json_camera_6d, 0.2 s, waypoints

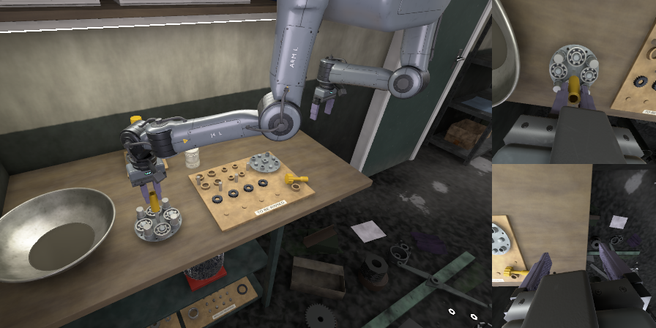R 339 -228 1199, -4 80 60, 77 -35 53, 94. L -283 98 803, -4 80 59, 87 -27 42, 24. Base. Camera 1519, 4 -80 -60
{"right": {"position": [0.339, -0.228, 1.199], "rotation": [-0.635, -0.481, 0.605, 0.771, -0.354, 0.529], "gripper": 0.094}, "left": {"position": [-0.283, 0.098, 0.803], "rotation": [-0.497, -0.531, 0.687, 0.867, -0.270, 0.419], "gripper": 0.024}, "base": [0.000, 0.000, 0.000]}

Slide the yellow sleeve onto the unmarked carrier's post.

{"right": {"position": [0.339, -0.228, 1.199], "rotation": [-0.635, -0.481, 0.605, 0.771, -0.354, 0.529], "gripper": 0.094}, "left": {"position": [-0.284, 0.119, 0.818], "rotation": [-0.497, -0.531, 0.686, 0.867, -0.269, 0.420], "gripper": 0.000}, "base": [0.000, 0.000, 0.000]}
